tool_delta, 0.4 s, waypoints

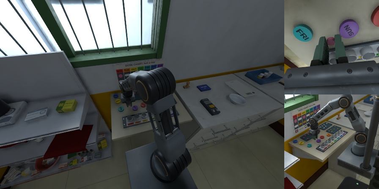R -100 585 456, 1 100 1, 98 -1 18, 16. Base. Camera 649, 0 72 69, 100 0 0

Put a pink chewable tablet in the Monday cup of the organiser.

R404486506500499500498 B500500500
